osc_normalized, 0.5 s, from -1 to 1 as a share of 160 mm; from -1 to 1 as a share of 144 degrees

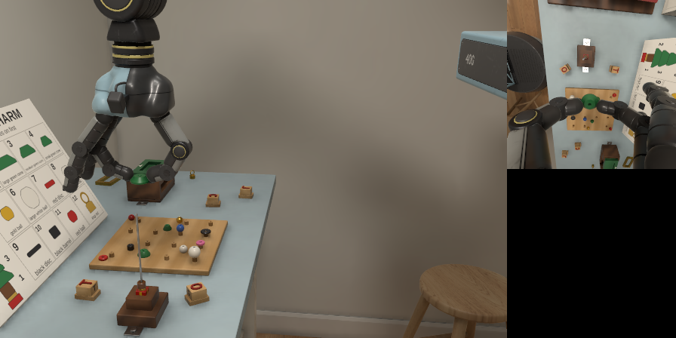R 694 32 998, 3 0 -100, 100 -6 3, 21, tips 0 -26 158, 30 97 175, 0 18 160, -30 97 175. Base. Camera 482 778 1261, 4 -95 -31, -100 -4 0

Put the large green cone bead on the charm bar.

[-0.040, 0.129, -0.071, -0.001, 0.003, -0.041, 0.92, 0.000, 0.000, 0.000, 0.000, 0.000, 0.000, 0.000, 0.000, 0.000, 0.000, 0.000, 0.000, 0.000, 0.000, 0.000]
